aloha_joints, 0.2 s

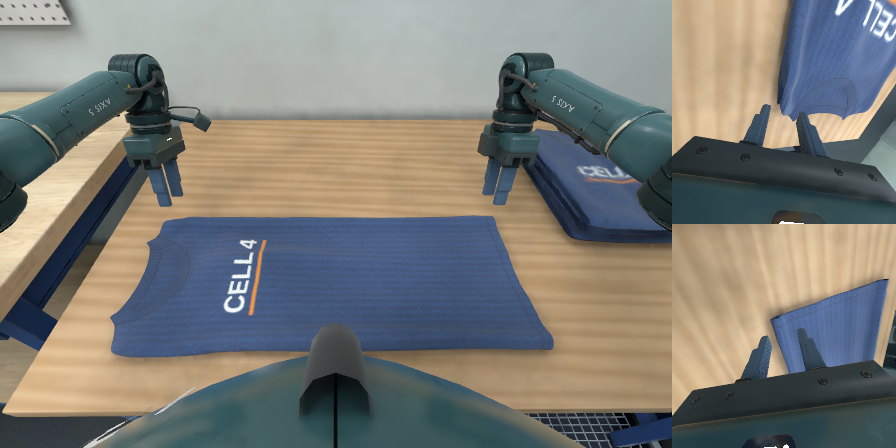R joints 80 28 -79 42 -96 107 -76, 553 -307 874, -35 0 -94, -94 0 35, 38. L joints 79 30 -77 43 -97 108 -77, 550 319 873, -34 -1 -94, -94 0 34, 38. Torso joints 355. Base. Head 0 48. Camera 108 0 1281, 67 0 -74, 0 -100 0
[1.379, 0.518, -1.339, 0.753, -1.699, 1.883, -1.343, 0.34, 1.397, 0.493, -1.380, 0.741, -1.669, 1.872, -1.322, 0.34, 0.355, 0.000, 0.000, 0.000, -0.001, 0.839]

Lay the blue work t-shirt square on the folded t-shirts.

[1.374, 0.572, -1.318, 0.875, -1.689, 1.874, -1.195, 0.38, 1.402, 0.528, -1.371, 0.829, -1.665, 1.864, -1.343, 0.38, 0.355, 0.000, 0.000, 0.000, -0.001, 0.838]
